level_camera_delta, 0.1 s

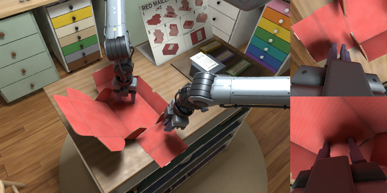R -81 773 609, 0 100 0, -100 0 5, 49. L 87 724 443, -28 96 7, -3 -8 100, 12. Base. Camera 787, 0 78 63, 100 0 0

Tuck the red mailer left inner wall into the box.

R501508501500500500501 L503501491500494497500 B500500500
